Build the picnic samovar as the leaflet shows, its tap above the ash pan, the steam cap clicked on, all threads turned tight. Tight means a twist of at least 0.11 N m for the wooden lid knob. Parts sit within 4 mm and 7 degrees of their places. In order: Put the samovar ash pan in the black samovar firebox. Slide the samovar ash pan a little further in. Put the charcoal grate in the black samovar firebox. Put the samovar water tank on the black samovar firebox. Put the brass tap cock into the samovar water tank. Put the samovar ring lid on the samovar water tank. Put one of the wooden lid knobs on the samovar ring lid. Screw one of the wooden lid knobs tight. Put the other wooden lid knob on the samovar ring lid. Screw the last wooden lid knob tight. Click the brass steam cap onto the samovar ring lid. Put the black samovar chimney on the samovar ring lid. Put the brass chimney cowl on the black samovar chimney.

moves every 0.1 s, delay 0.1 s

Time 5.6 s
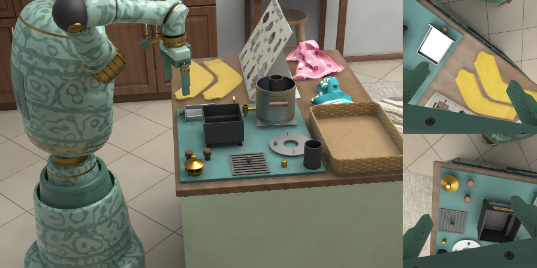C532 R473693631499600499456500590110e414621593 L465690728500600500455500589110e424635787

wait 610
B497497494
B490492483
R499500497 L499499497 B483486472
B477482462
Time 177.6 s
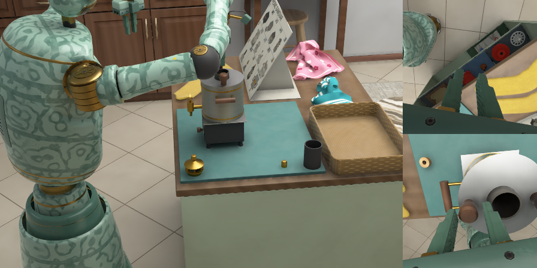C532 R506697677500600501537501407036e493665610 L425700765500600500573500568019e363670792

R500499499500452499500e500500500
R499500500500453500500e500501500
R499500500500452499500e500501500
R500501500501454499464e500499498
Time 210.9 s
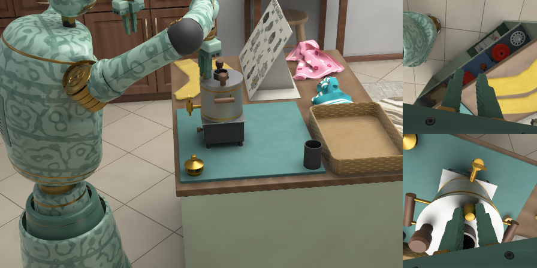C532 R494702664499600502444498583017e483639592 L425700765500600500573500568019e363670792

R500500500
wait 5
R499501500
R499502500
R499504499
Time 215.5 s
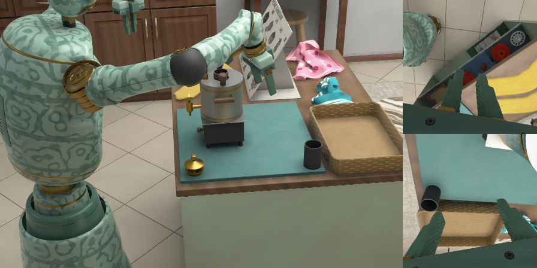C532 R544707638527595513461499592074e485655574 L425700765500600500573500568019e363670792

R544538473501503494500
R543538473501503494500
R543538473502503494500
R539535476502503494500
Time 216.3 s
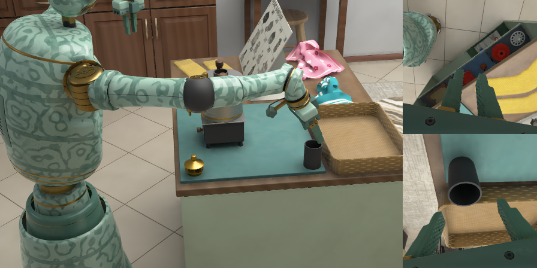C532 R574735620539591514467500595074e490673578 L425700765500600500573500568019e363670792

R501505500
R499502501500500499500
hold
hold
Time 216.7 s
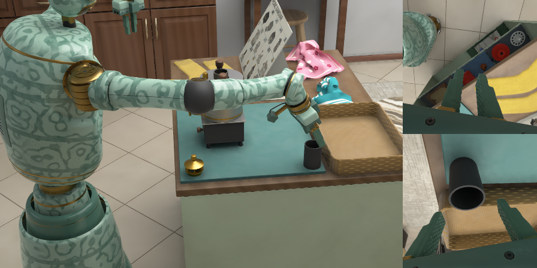C532 R574736620540591514467500594074e490674578 L425700765500600500573500568019e363670792

hold
R501510499
R501520498
R500524499
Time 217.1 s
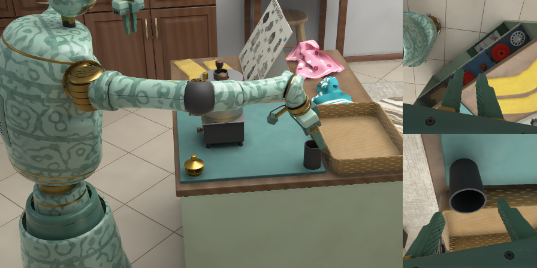C532 R574742620540591514467500594074e490676578 L425700765500600500573500568019e363670792

R500521500e501506504
R500512500
hold
hold
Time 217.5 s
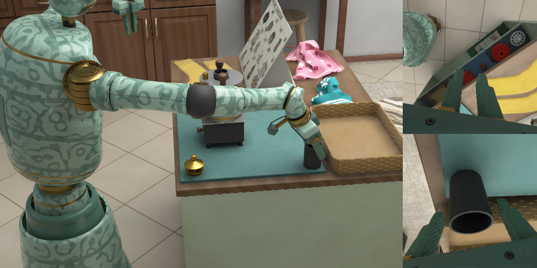C532 R574747620540591514467500594074e491678580 L425700765500600500573500568019e363670792

R499499500500501500460
R499499500500501500460
R499499500500500500460
R500499499500500500490
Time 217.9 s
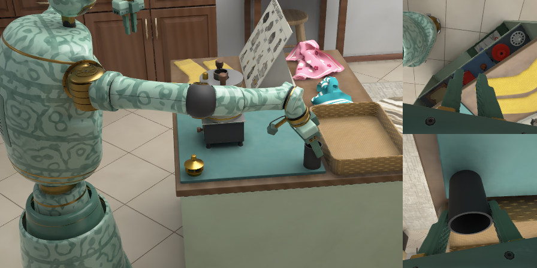C532 R574747620540591513468500595052e490678580 L425700765500600500573500568019e363670792

R500499500500500500490
R499499500500500500490
R499499500
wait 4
R497487502
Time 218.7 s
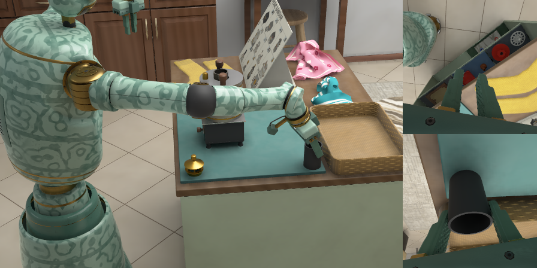C532 R574747620540591513468500595052e490678580 L425700765500600500573500568019e363670792

R493474505
R486461511
R479452518
R473450522
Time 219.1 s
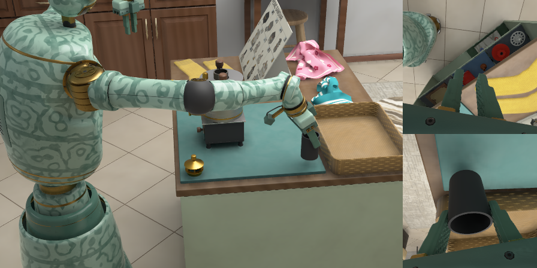C532 R568731625541590513468500595052e489670575 L425700765500600500573500568019e363670792

R469451525e493473494
R467453526500499501500e493470498
R466454527e493474501
R465455528e494475504
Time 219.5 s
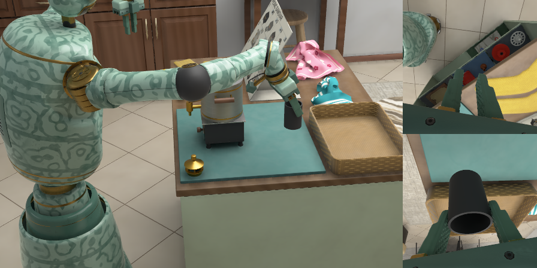C532 R554710636540590514468500595052e485658574 L425700765500600500573500568019e363670792

R464457529e494473508
R462458530
R461461529
R459461529
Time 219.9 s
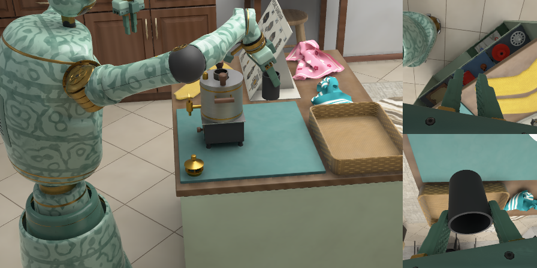C532 R538692649541590514468500595052e482646577 L425700765500600500573500568019e363670792

R457465529
R453469530
R451475528
R456484522499500501500
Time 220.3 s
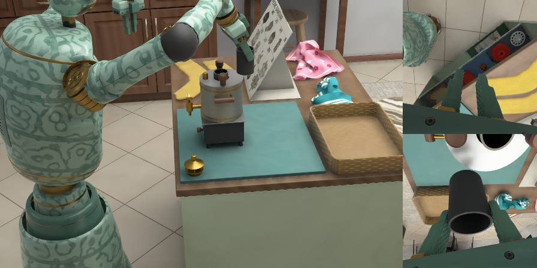C532 R519679661541590514468500595052e477634584 L425700765500600500573500568019e363670792

R465493516
R478501509
R490506504
R497506501
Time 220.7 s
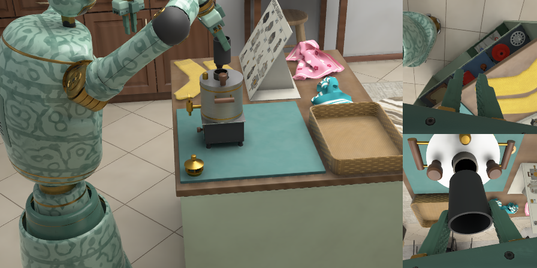C532 R509678665540591513468501595052e475630587 L425700765500600500573500568019e363670792

R499503500
R499501500
hold
hold
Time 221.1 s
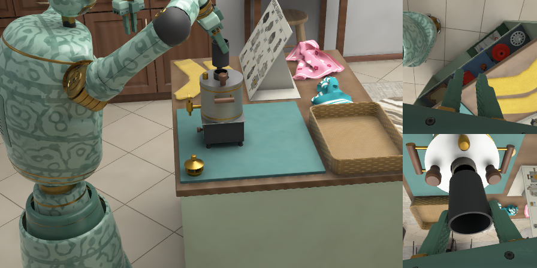C532 R508680665540591513468500595052e476630587 L425700765500600500573500568019e363670792

hold
R499500499
R499502499
R499504499
R500505500
R500505500
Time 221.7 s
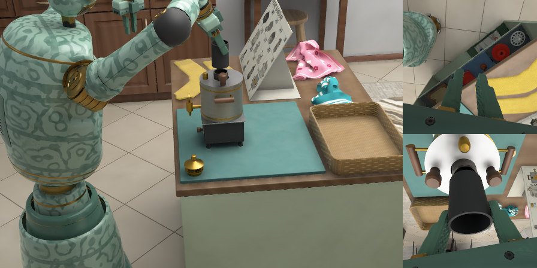C532 R508681665540591513468500595052e476631587 L425700765500600500573500568019e363670792

R499505500
R499504499
R499504499
R500505500
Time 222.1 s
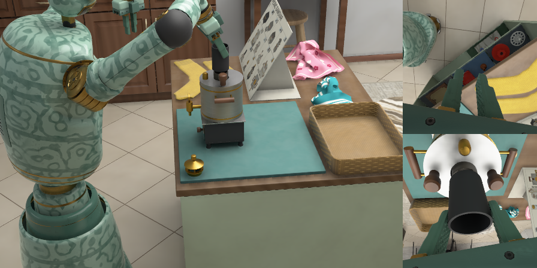C532 R508684665540591513468500595052e477632586 L425700765500600500573500568019e363670792

R500505500
R499505500
R499504499
R500504499
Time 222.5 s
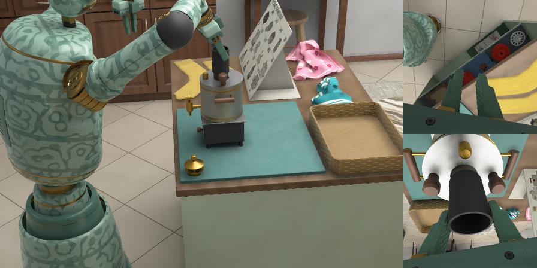C532 R508686665540591513468500595052e477633586 L425700765500600500573500568019e363670792

R500505500
R499505500
R499505500e499499500
R499504499
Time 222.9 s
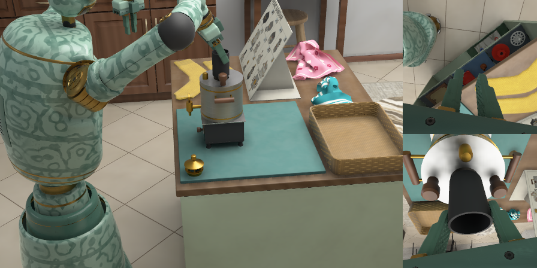C532 R508689665540591513468500595052e478633587 L425700765500600500573500568019e363670792

R499504500
R500505500
R500505500
R499503499
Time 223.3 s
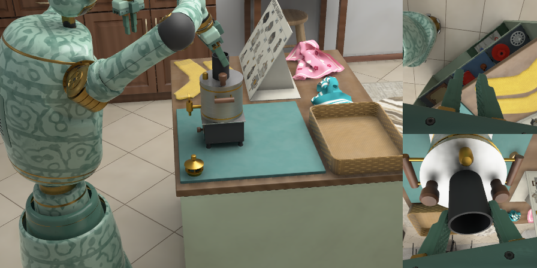C532 R508691665540591513468500595052e478634587 L425700765500600500573500568019e363670792

R499499500
hold
hold
hold
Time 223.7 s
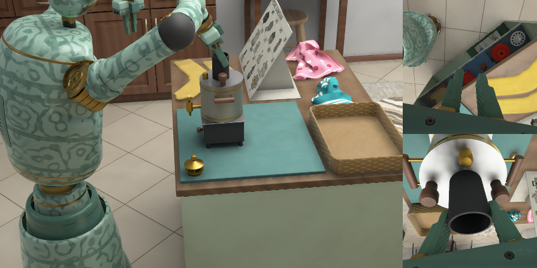C532 R508691666540591513468500595052e478634587 L425700765500600500573500568019e363670792

R500499499
hold
R499500499500500500514
hold
hold
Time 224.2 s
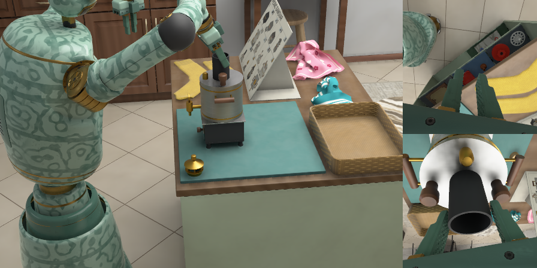C532 R508691665540591513468500595066e478634587 L425700765500600500573500568019e363670792

R500499500
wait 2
R499489500
R499480499500499500500
R497480496500495500500
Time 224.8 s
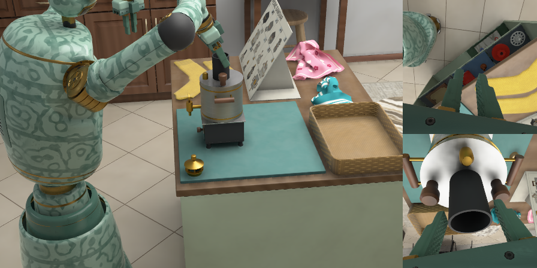C532 R508686665540591513467500595066e477632586 L425700765500600500573500568019e363670792

R494484491500490501500
R488489481499483501500
R482494471499476502470
R476505462498471503500
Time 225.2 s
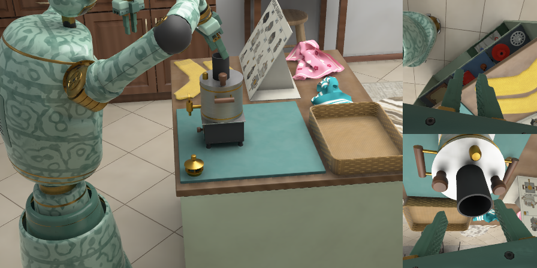C532 R504682659535591520449501586065e475637574 L425700766500600500573500568019e363670792

R473518456497467502500
R476530457497466502500
R479540460496467502500
R481546465496469502500
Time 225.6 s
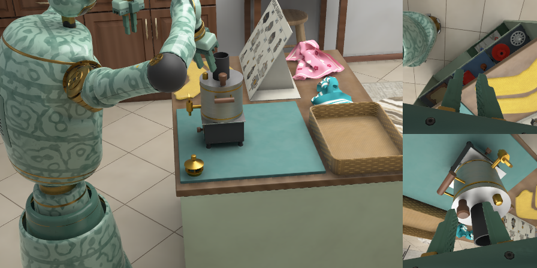C532 R494691641519593531414501551036e471656552 L425700765500600500573500568019e363670792

R483549467496471502500
R485552468496472501500
R487552469496473500500
R488551470496473500500
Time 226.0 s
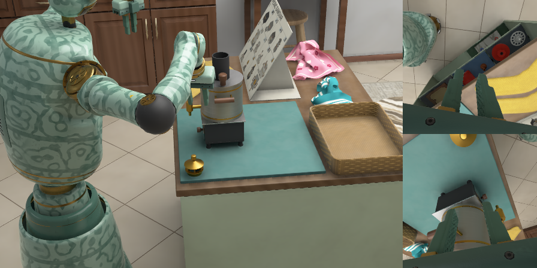C532 R487713627503595531400501509036e462672541 L425700765500600500573500568019e363670792

R489549472496474500500
R492543479497479499500
R495535487498484499500
R498524493498490500500
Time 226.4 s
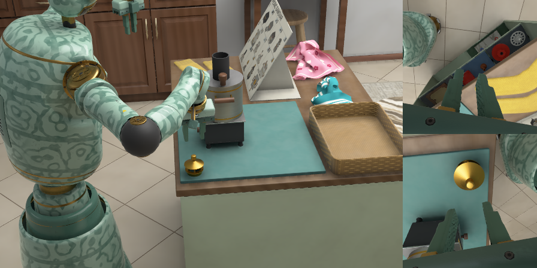C532 R483735616492596526404500471036e455679536 L425700765500600500573500568019e363670792

R499515497
R499508499
R500504500500500499500
hold
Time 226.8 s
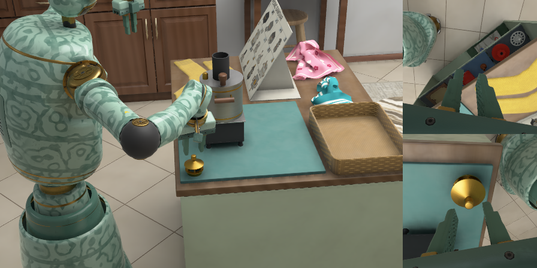C532 R482740615491597525405500468036e456679536 L425700765500600500573500568019e363670792

hold
hold
R499506504
R498513507499500500500
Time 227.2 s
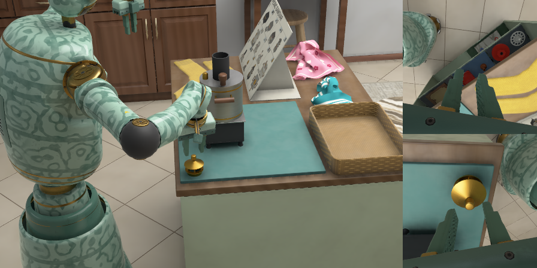C532 R482742616492597525405500467036e457679537 L425700765500600500573500568019e363670792

R498517505
R499517501
R499510499
hold
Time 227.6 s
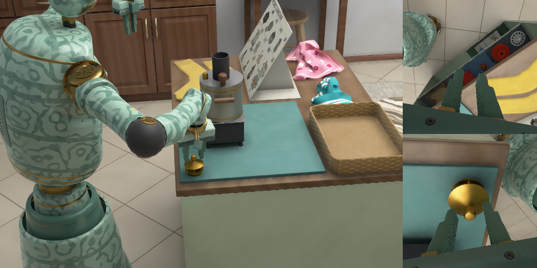C532 R482748617492597524405500467036e459679539 L425700765500600500573500568019e363670792

R500500500
R500500500500500500464
hold
hold
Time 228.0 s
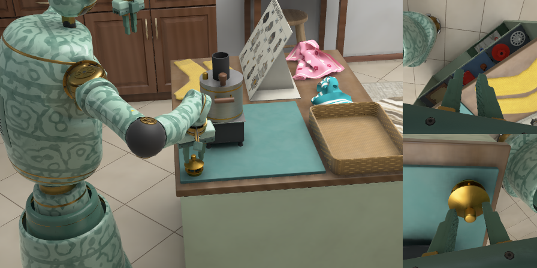C532 R482748617492597524405500467014e459679539 L425700765500600500573500568019e363670792

hold
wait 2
R500488501500501500500
R500474503500502500500
R501460506500505500500
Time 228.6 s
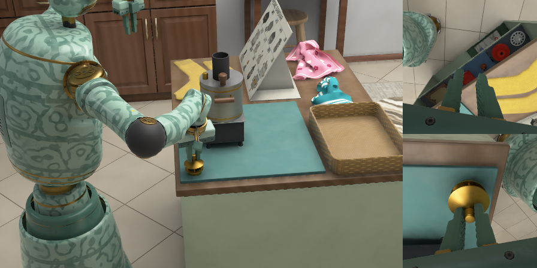C532 R482744617492597524405500469014e459679538 L425700765500600500573500568019e363670792

R503450511500508500500e507488504
R505445516500510501500e513481509 Le500499501
R507442519500512501500e517476514
R508444521500512500500e518473517 Le499499501
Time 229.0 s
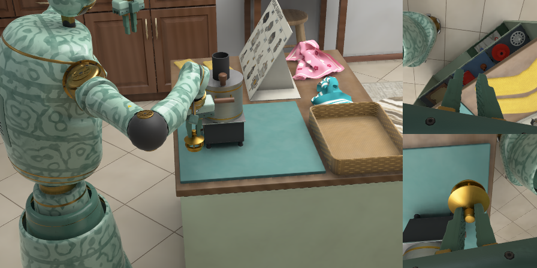C532 R484722623495597525402500481014e463671542 L425700765500600500573500568019e363669792

R509444523500513500500e518468520
R511445524501514500500
R512444525501515500500
R513446526500516500500
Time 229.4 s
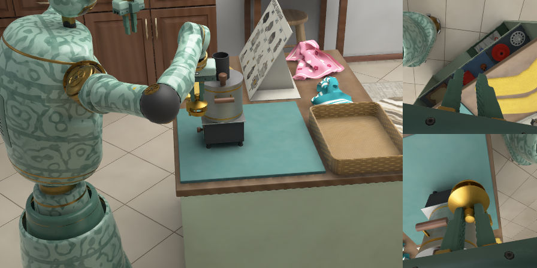C532 R489698633501597525400500502014e470657552 L425700765500600500573500568019e363669792

R515448528500518500500
R517451530500519500500
R520454533501520500500
R522463538501522500500e507469544
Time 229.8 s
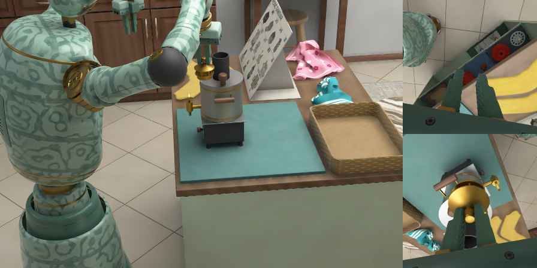C532 R496675646507597523405500530014e474639568 L425700765500600500573500568019e363669792

R523473541500523500500e507475547
R520486537500521499500e508486542
R515496529501517499500e508495532
R510503516501511499500
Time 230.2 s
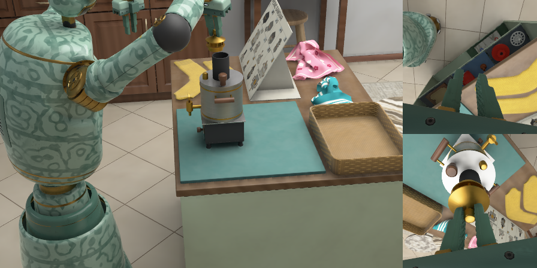C532 R506666664515597519421500561014e477632587 L425700766500600500573500568019e363669792

R505507507501506499500
R501507501
R500504499
hold
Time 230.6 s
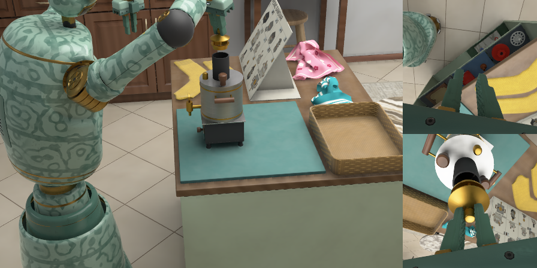C532 R507668665517597519425500566014e478633588 L425700765500600500573500568019e363669792

R499500500
hold
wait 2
R500501499
R500504499
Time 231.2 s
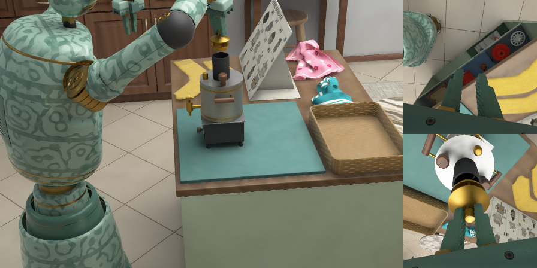C532 R507669665517597519424500565014e478633588 L425700765500600500573500568019e363669792

R500505499
R499505499
R499504500
R500504500
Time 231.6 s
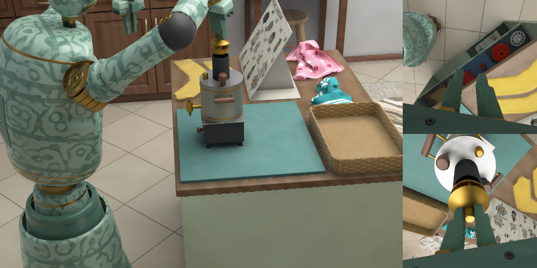C532 R507671665517597519424500565014e478634587 L425700765500600500573500568019e363669792

R500504500
R499504499
R499504499
R499504500
